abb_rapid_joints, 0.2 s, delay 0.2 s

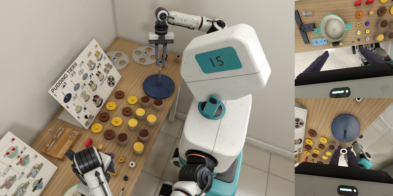R joints 114 71 -97 96 -60 104 -84, 392 -344 208, -14 31 -94, -91 -41 0, 26. L joints 130 75 -98 110 112 -115 39, 346 379 262, 0 0 -100, 0 -100 0, 128. Torso joints 300. Base. Camera 110 541 1123, 22 -55 -80, -92 -38 1
T_ROB_R: MoveAbsJ [114.1,71.4,-96.9,95.7,-60.0,103.9,-83.9], vmax, fine, tool0;
T_ROB_R: g_MoveTo 25.8;
T_ROB_L: MoveAbsJ [130.1,75.1,-97.6,110.4,111.7,-115.2,39.5], vmax, fine, tool0;
T_ROB_L: g_MoveTo 128.0;
Set_torso [299.8];
Set_base [0.0,0.0,0.0];

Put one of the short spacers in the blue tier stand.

T_ROB_R: MoveAbsJ [112.9,72.1,-97.1,96.6,-60.7,102.6,-84.5], vmax, fine, tool0;
T_ROB_R: g_MoveTo 0.0;
Set_base [0.0,0.1,0.0];
